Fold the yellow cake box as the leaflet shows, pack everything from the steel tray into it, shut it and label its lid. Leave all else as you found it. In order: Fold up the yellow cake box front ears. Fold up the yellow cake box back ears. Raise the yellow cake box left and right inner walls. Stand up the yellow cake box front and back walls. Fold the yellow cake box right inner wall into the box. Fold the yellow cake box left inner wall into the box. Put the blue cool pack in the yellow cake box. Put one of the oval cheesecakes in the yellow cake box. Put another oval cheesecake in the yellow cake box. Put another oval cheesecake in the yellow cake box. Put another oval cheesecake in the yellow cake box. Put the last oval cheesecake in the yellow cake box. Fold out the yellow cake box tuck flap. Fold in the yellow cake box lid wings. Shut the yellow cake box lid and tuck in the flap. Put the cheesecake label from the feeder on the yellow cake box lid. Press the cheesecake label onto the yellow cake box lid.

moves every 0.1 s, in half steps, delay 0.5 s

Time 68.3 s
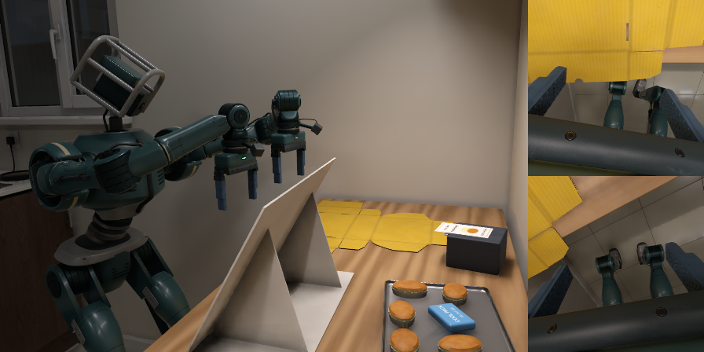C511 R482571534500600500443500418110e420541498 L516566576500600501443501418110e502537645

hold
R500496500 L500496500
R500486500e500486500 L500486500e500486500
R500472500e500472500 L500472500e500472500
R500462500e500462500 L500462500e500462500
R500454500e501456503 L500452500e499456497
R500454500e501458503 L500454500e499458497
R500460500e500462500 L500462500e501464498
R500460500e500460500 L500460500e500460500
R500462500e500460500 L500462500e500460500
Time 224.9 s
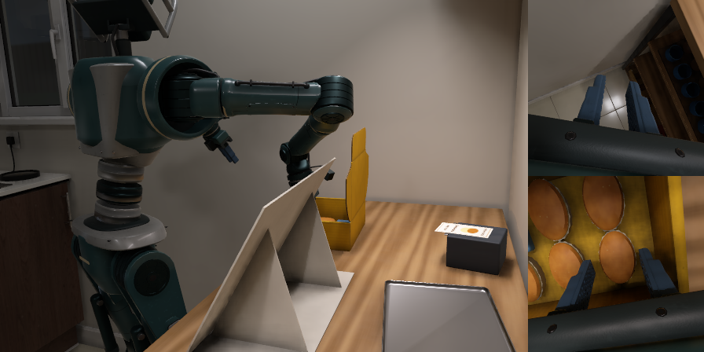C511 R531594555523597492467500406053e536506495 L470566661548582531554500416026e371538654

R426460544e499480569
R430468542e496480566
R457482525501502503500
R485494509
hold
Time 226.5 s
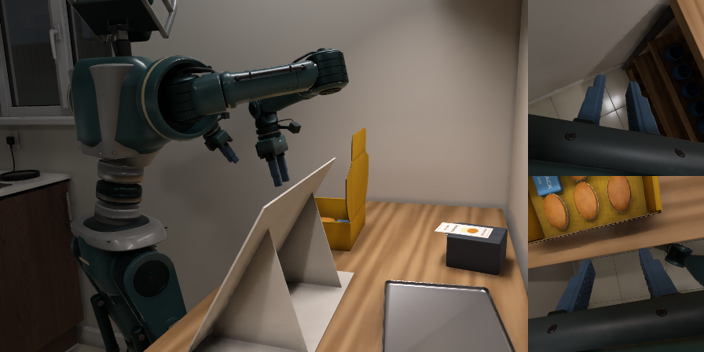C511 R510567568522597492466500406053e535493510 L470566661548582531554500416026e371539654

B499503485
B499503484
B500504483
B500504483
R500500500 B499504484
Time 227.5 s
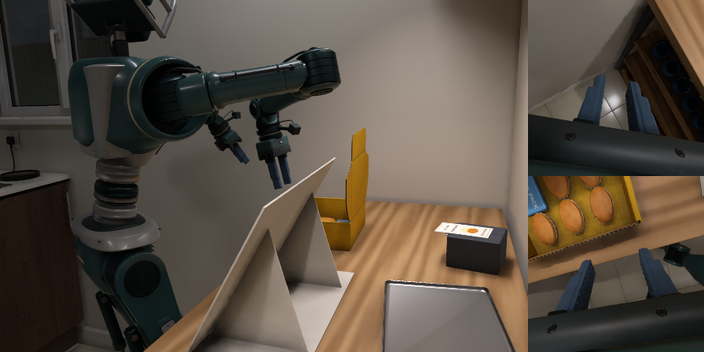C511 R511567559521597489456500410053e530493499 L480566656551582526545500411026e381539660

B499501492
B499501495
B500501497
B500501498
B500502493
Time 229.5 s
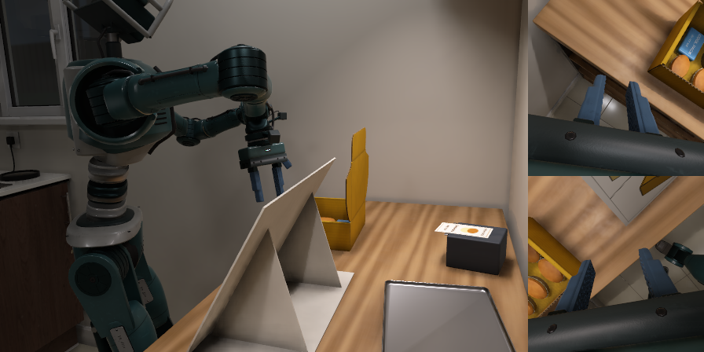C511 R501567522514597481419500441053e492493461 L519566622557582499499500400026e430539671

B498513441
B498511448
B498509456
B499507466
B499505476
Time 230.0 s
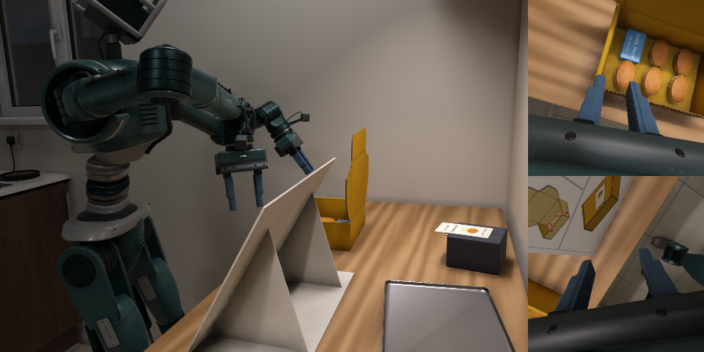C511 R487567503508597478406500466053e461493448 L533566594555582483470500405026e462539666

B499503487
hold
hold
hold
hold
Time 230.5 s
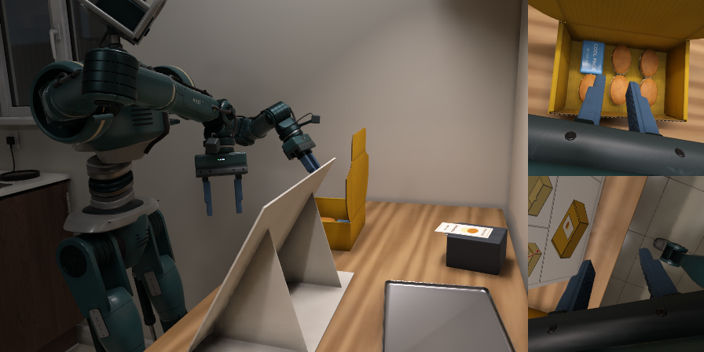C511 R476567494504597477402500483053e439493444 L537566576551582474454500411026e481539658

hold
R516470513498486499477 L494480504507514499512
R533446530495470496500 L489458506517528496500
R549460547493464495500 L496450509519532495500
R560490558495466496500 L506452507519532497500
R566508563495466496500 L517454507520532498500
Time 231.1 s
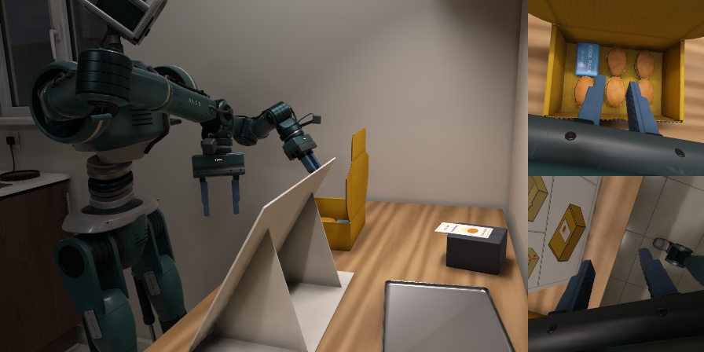C511 R475567494503597477401500484053e437493444 L537566575551582473453500412026e483539657

R566514563496466494500e554502561 L522456505520534498500
R564514563496466494500 L524456506519534497500
R566514563494464493500 L525458507519532497500
R565516565493464495500 L528460506519532497500
R566516563495466496500 L528460506519532495500
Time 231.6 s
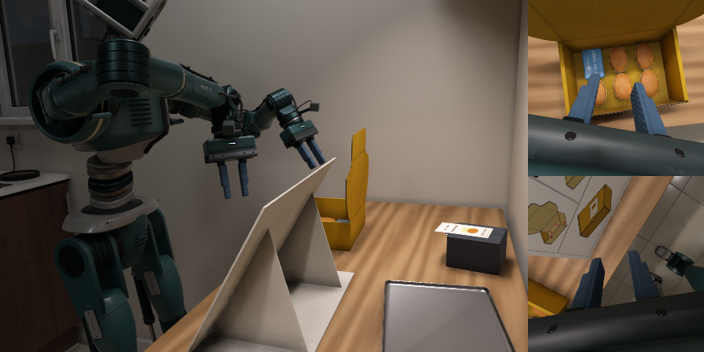C511 R485559503512596475408501461030e445489452 L537556576547584473435512425038e486533658

R564516563496466494500e531512559 L527458507519532495500
R564516565496466494500e527510559 L527458507519532497500
R565522561496466494500e525520559 L527460507519532497500
R562532557495464496500e520526554 L527460507519532495500
R553550543495464496500 L528458506519532495500
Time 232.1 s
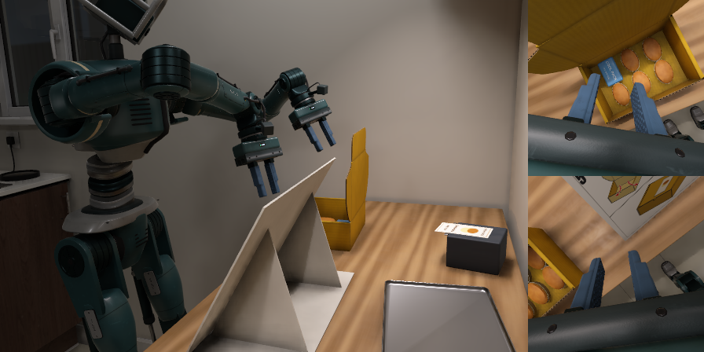C511 R503563521524594476426502433030e459492469 L543544578540588476415526453038e492525654

R541562526496468494500 L529458504519532495500
R524542510498480495500 L532464501519532495500
R508516501 L535472495519532497500
L534488482519532497500
L531504474518530495500
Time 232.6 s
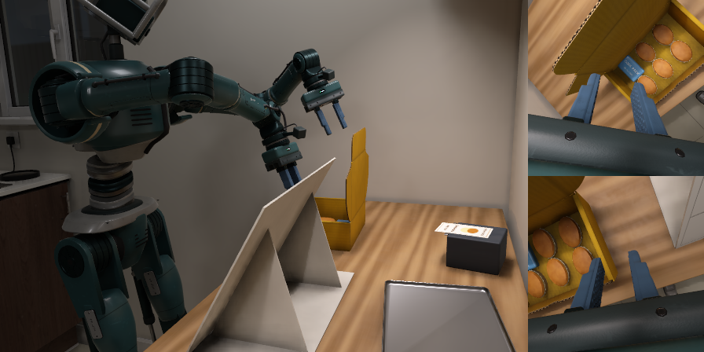C511 R521569539535592482452501412030e466497485 L551533580536591480407534487038e497517648

L519506482511518496500
L505502493
hold
L500500500500500500500
hold
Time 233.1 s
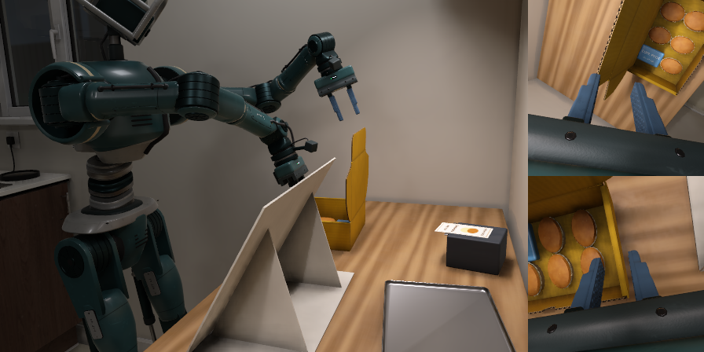C511 R527578543540591486467500406030e468503489 L560524579533593486409535522038e502509639

hold
R500544500 L515538496
R500586500e502548516 L527572492
R500580500 L525568491
R500544500 L515538496
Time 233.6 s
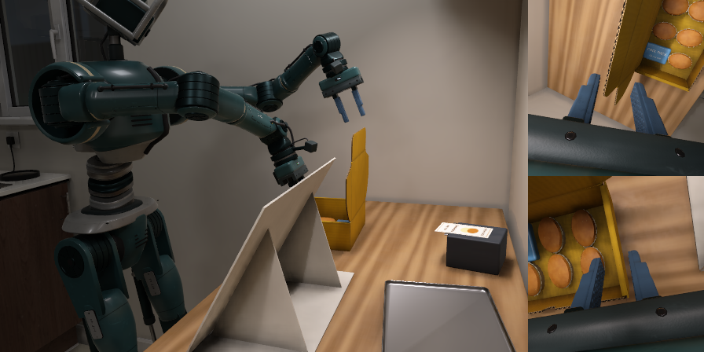C511 R527578542540591486466500406030e467503489 L563525577533594488412535531038e503508636

R498518499 L505516498
hold
hold
R500500500500500500478
R500500500
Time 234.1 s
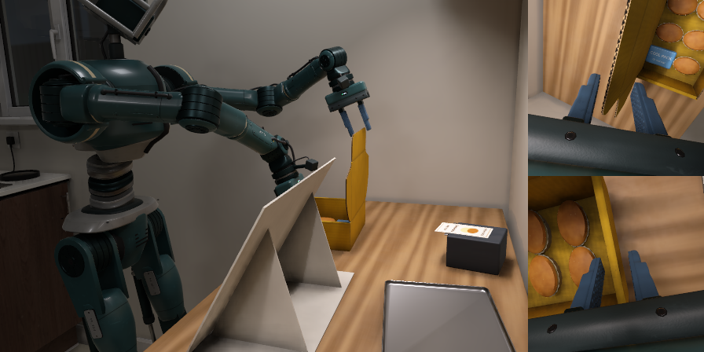C511 R527591542540591486466500406030e468510492 L567536575533594488412535531038e503513634

hold
hold
hold
hold
L500500500500500500462
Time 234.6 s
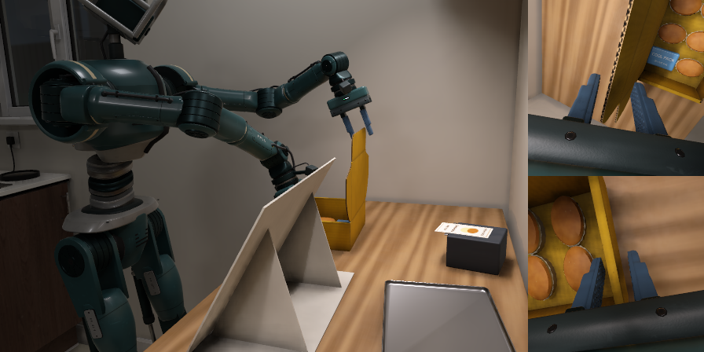C511 R527593542540591486466500406024e468512492 L568538575533594488412535531038e503514634

hold
hold
hold
hold
hold
hold
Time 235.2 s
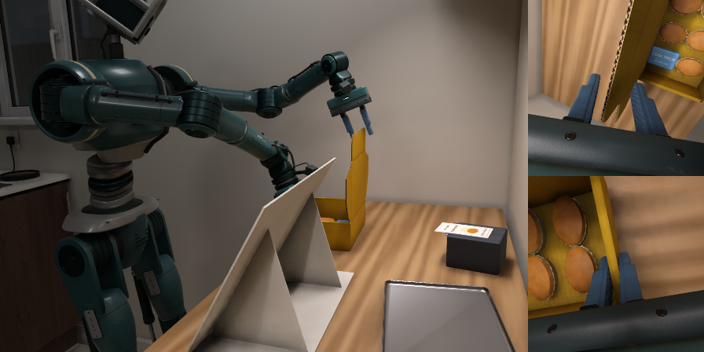C511 R527593542540591486466500406009e468512492 L568538575533594488412535531033e503514634

L504496502499500497500
hold
L502496501
hold
hold
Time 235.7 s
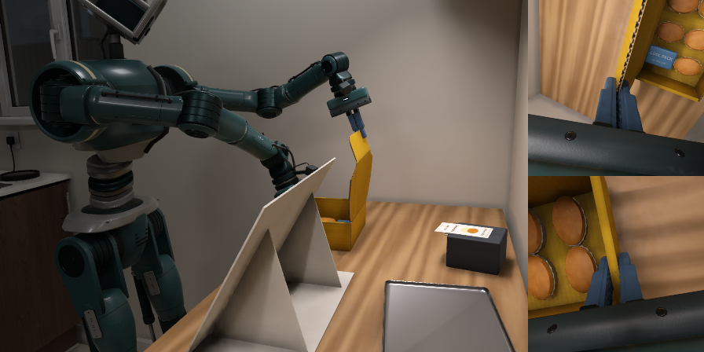C511 R527593542540591486466500406009e468512492 L567539575532594488412534532003e503514634

L506500501493498482500
L509504499488498467500
L508506501486498461500
L510508502486498461500
R497500501500500500500 L511510500486498461500
L511510500486498461500
L511512500488498462500
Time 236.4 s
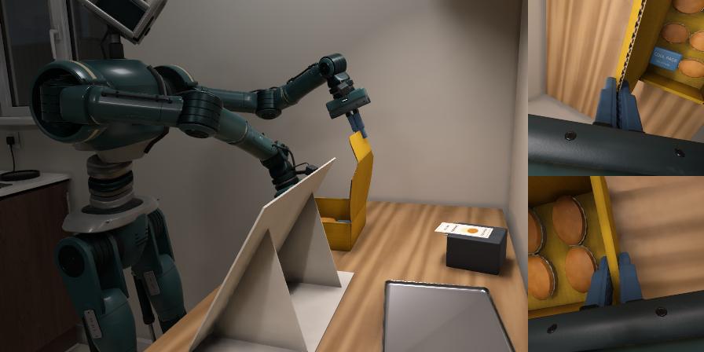C511 R527593542540591486466500406009e468512492 L568539575539591486415541531002e503515636

L513514501488498462500
L513516501488496462500
L513518501488496462500
R498502499 L513520501488498462500
L514520502488498462500
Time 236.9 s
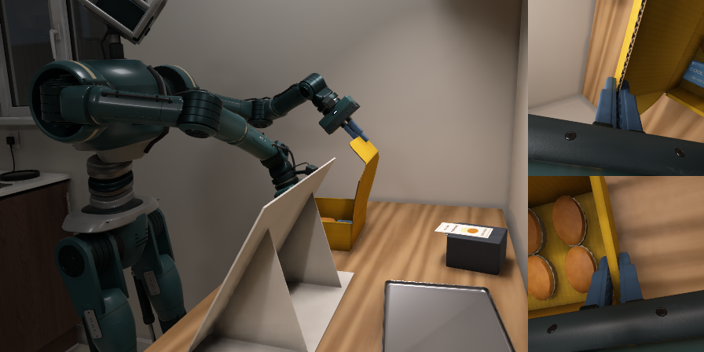C511 R527593542540591486466500406009e468512492 L569542574566570475434571524002e496523648

L514522502487498464500
L516524503488498467500e476548494
L517524501488496467500e476554485
R498502499 L517526501488496467500
L516528503488496467500
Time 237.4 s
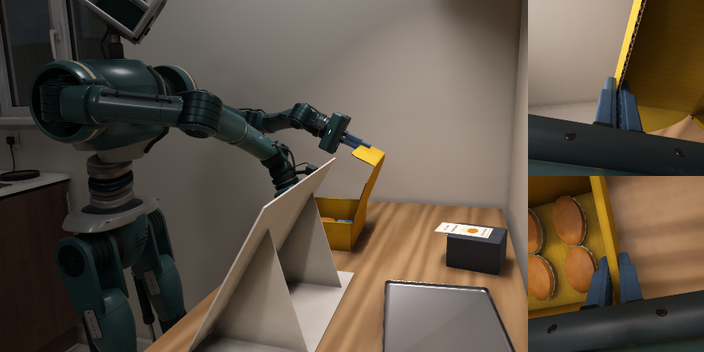C511 R527593542540591486466500406009e468512492 L572547573586539468463592514002e488532655

L518528503490496467500
L517530505490496472500e469560452
L517532505491494475500e488536458
L508522508496496485500e494516478
L492502509500498500500e485508504
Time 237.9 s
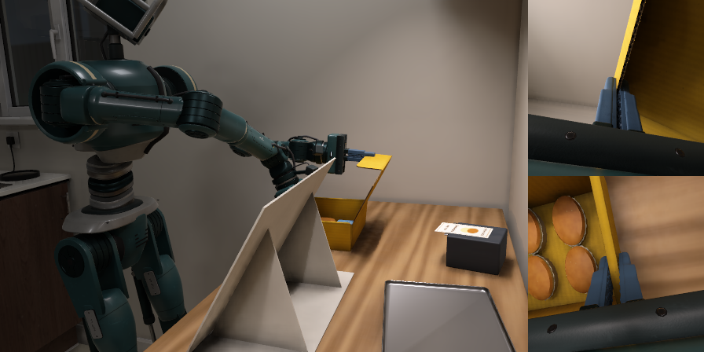C511 R527593542540591486466500406009e468512492 L575552571593504465497600501002e481547652

L471484518505498513500e480496535
L450468524507498520500e485476565
L437464530508500521500e491456581
L431468529508500521500e492446579
L428476530508500521500e489444571
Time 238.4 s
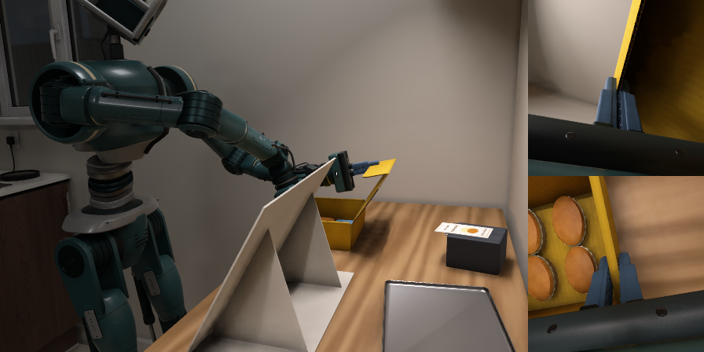C511 R527593543540591486466500406009e468512492 L578556571592479466520598493002e474561641

L424484530508502521500e484444567
L440492524506502516500e487456551
L470498513
hold
hold
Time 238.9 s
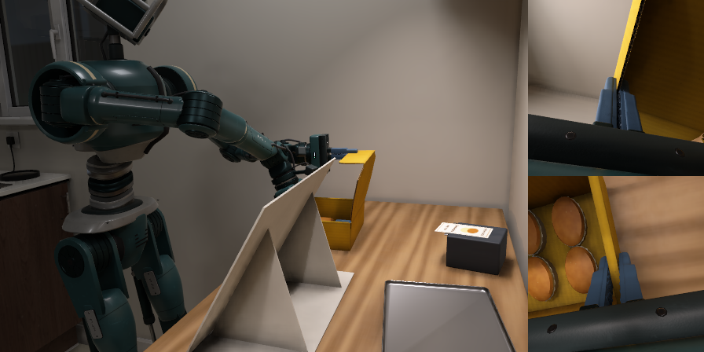C511 R527593543540590486467500406009e468512492 L562548577594500466500600500002e471553657

hold
R502500496499502502517 L501498503500500500536
hold
hold
hold
R500500500
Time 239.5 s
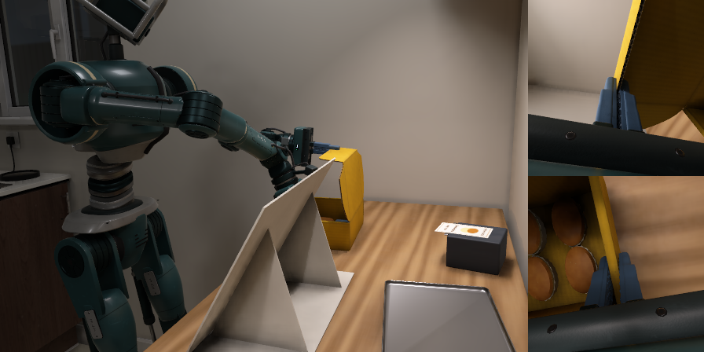C511 R527593543540591486467500406009e468512492 L551547580594510466490599503002e469544667

hold
R500486500501492498500 L489498504499502508500
R502458501500478496500 L472490510497502523500
R504438502500468496500e497452471 L465486515496502533500
R503436499499464497500 L472490519495504537500
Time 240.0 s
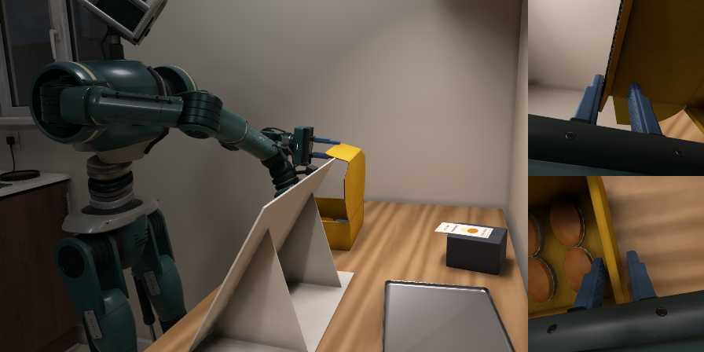C511 R527593542539591486466500406026e468512492 L552547581594510466490599503034e469544667

R504438491499464497512 L491496526495504537500
R505440483499464497500 L513502532495504537500
R507440479500464496500 L524504536495504537500
R506442476500466496500 L527504538495504537500
R506442476499466497500 L527504538494504539500
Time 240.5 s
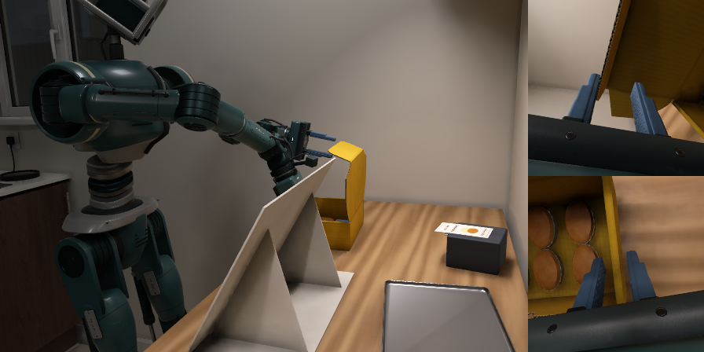C511 R527585543543590492480500402026e467506488 L547545583591524465475597502038e469537672

R505442478499466497500e477468462 L527506538494502539500
R508442477500464496500 L527506538495502537500
R507442475500464496500 L527504538495504537500
R511450474499466497500 L527504533495504537500
R520460474499466497500 L527506529495504537500
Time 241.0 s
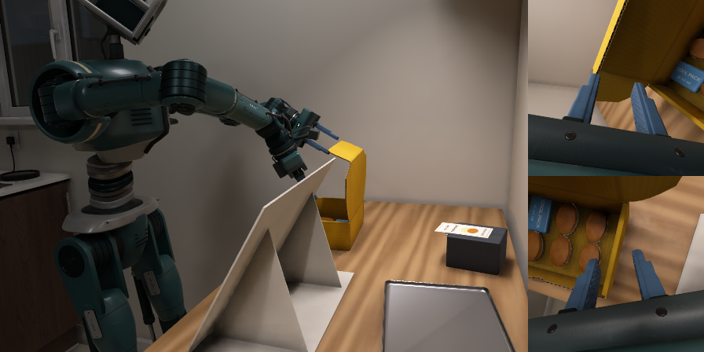C511 R528569538547588506514500401038e462496475 L550546592576552461443582499038e469522678

R530474471499464497500 L530506522493504536500
R541488470497464497500 L535506511495502537500
R549498467498466495500 L537510501495502537500
R551502468500464496500 L539510491495504537500
R539502475499472497500 L540510487496504535500
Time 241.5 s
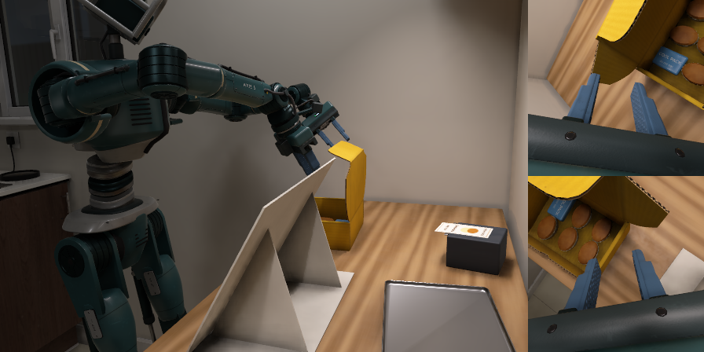C511 R530553532545587521546498411038e456491465 L557547603552573456418557498038e473519676

R518502488 L539508486496502533500
R503500497 L531506489499500528500
L515504496500500515500
hold
hold
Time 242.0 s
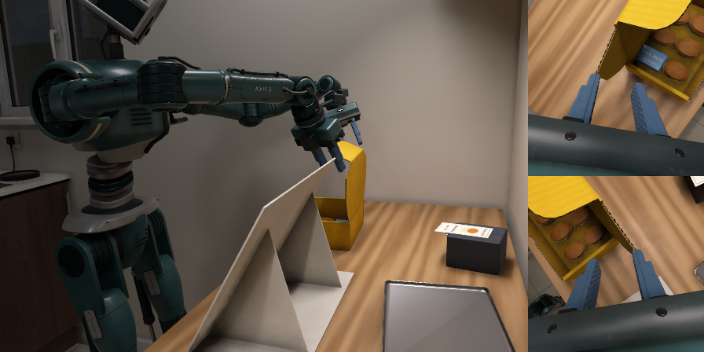C511 R542549523538586535573496432038e457498464 L567549605522584450403525499038e488522660

hold
hold
R520532515502496505500 L504530480502498505500
R535558530502496510500 L505558463504496511500
R531556529501498507500 L505556467
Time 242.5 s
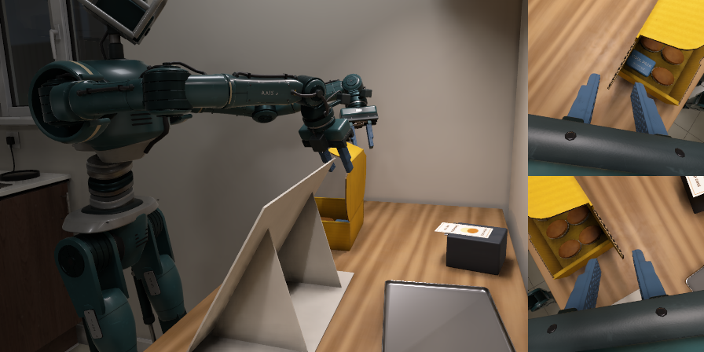C511 R544549522536586537576495436038e458500466 L573550603504585448400505500038e499518644

R514534517501500503462e513514530 L499534482501498503462
R486514513e498498495 L481512498
R468504514 L466502509
R476500509 L474498510
hold
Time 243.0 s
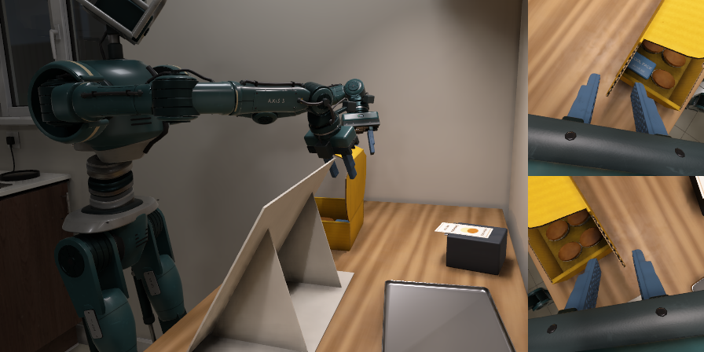C511 R548555525532587538578499437038e462504473 L574556599502586450400501499038e500519640

R498500499
R501500494500500500500
hold
hold
R498500499501516498500 L497502503498484499500
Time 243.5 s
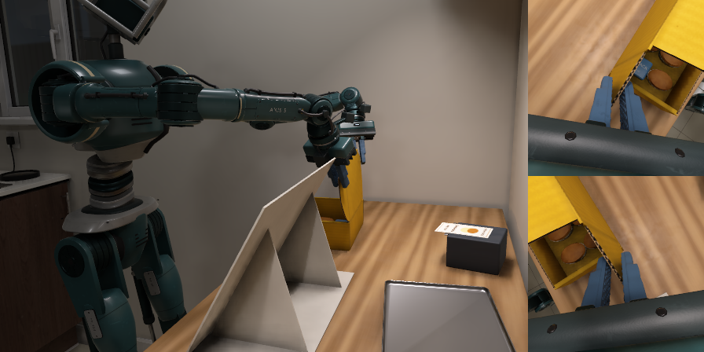C511 R545560529531587539578500437010e462505473 L569561598501587450400500498007e497524645

R494502504501532498500 L491502501498470499500
R492502508502538496500 L489502500496464498500
R493500510502536496500e497470497 L490502498496464498500
R493500510501534498500e500468504 L488500497498464499500e474504541
R493500510501534498500e502470510 L488500497498464499500
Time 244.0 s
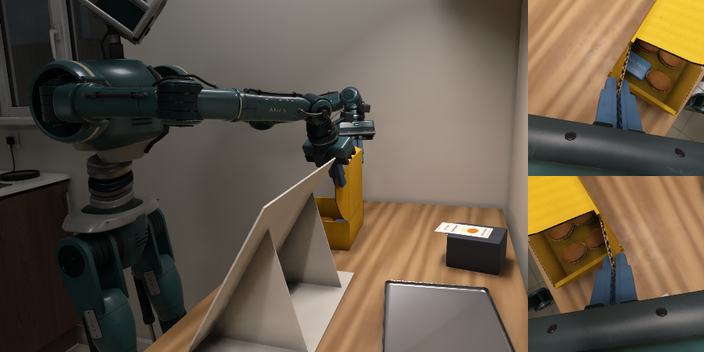C511 R545560530531587539578500438002e462505473 L569560598501587450400500498002e497524645

R493500512501536498500e504474515 L487500499498466499500
R491500511501536498500e505476518 L487500499496466498500
R491500511501534498500e507480520 L488500497496466498500
R492500509501534498500e509480525 L488500497496466498500
R493502510503536499500 L489502495498466499500
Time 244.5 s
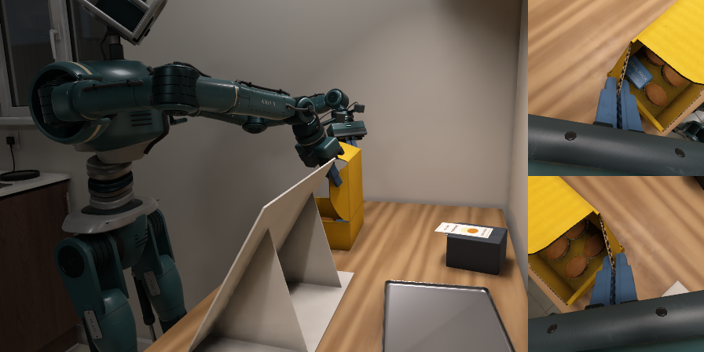C511 R543560532545585527555497417002e461498471 L566561597519586452406502467002e490528656

R495502511503536499500 L489502495496464498500
R497502512503536499500 L490502493496464500500
R497500512503536499500 L490500493496466500500
R497502512503536499500 L491502492496466500500
R497502512503534499500 L491502492496466498500
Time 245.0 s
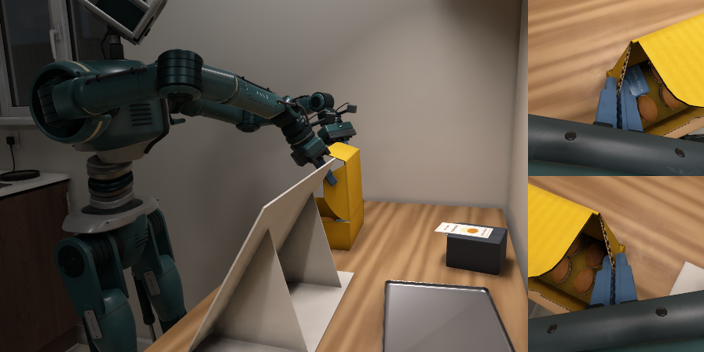C511 R541560535554584511525497403002e462492476 L563561596535584459421503438002e484528663

R497504512502534494500e509498539 L491504492495466496500
R494506513501532492500 L488508493492468492500
R490510513499528487500 L485512495490472487500
R486514513497524481500 L482516497489476484500
R482518512496516479500 L481520503489486480500
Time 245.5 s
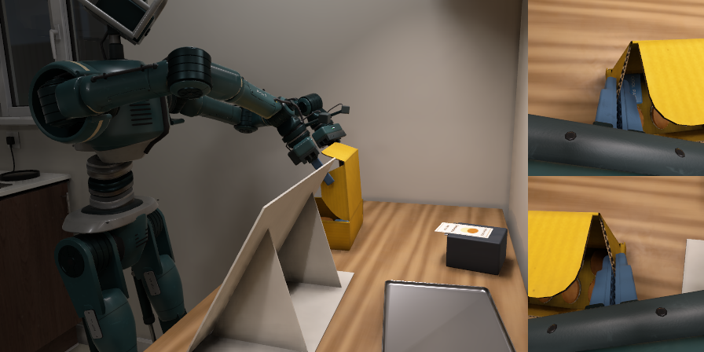C511 R540561538556582493491498400002e465491485 L560561594548583471446502416002e483529664

R480520511494506478500 L480522507491496476500
R479524508492500477500 L482526507492498477500
R479524508492500477500e505534509 L482526507492498477500
R480526507492500479500e506550507 L483528508492500477500
R482526507492500479500e504554506 L483530508493500480500
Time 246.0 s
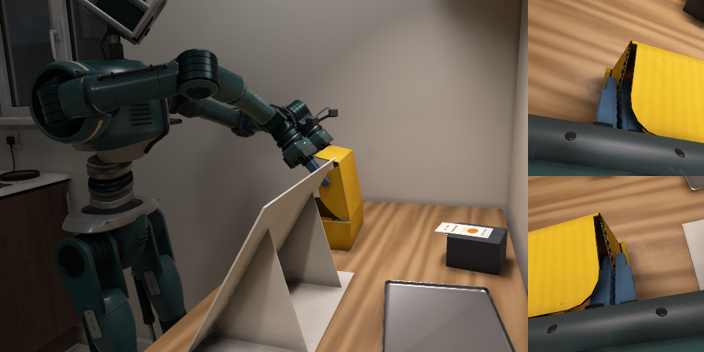C511 R538562541563574476464501407002e468492495 L556563593564574481473499404002e480532665

R482528505492500479500e502558505 L483530508493500480500e482510505
R484528506492500477500e499560506 L486532507494500478500e469522506
R485530504492500477500e496564509 L488534508494500478500
R487530505493500480500e493564510 L488534508494498478500
R488530503492500479500e491564511 L489536506494498478500
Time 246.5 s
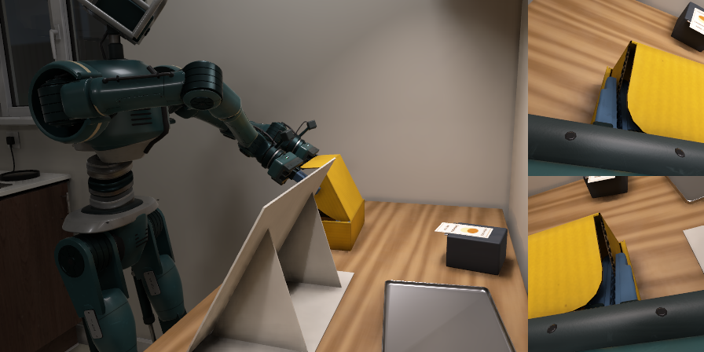C511 R533567543579553469462503408002e469499499 L551567594582552476474496404002e469535673

R490530502492500477500e488564512 L491536505493498480500
R492530503492500477500e484564513 L493536506493498480500
R493530501493500480500e482560512 L495536507495498481500
R495520502496500489500e487536505 L496526505498498490500
hold
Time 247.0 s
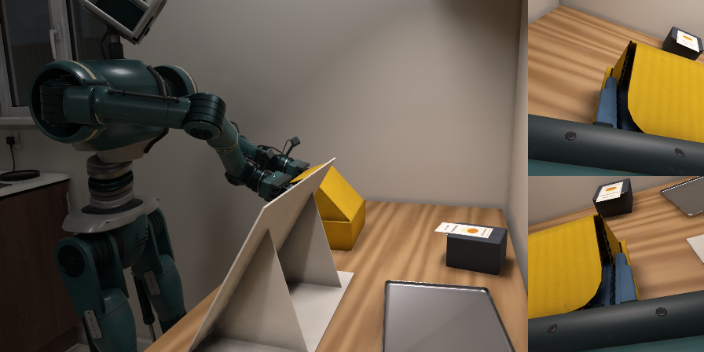C511 R529574545590528466463505407002e468515503 L547574595592528472472495404002e460542674

R498504499
hold
L501512503502498505516
hold
R498504499503500503500
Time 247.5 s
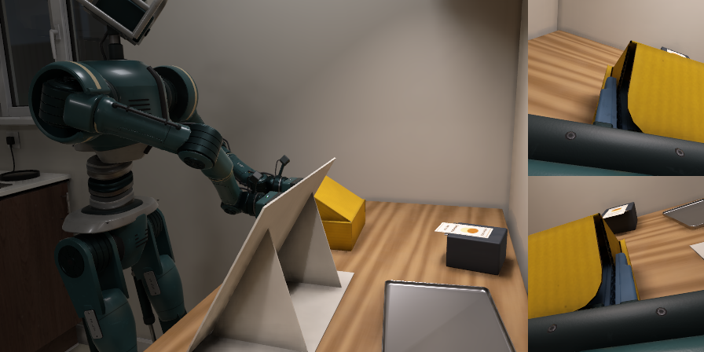C511 R527580546593505465464506407002e464531507 L545580596595505470470494405002e450554670

hold
L495498502
L465492511
L442486527
L470486559
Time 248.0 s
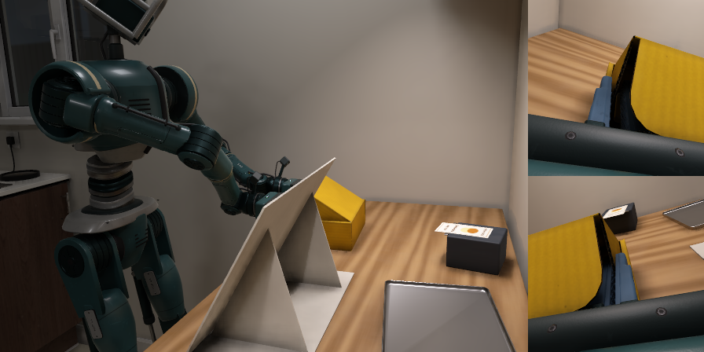C511 R527580546593505465464505407002e464531506 L545581596595507470471494405016e450554670

L512486579502502501500e506426546
L523488558511504509500
L512488523522506520500
L506488507526508524500
L507490505526508524500
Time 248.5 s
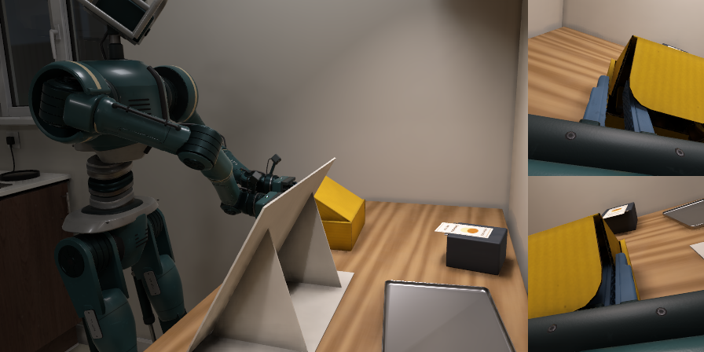C511 R527580546593505465464506407002e464531506 L537579601595508471471494404018e447550674

L505492504526508524500
L505490504526508524500
L505486504526510524500
L505484504526512524500
L504482502527514523500
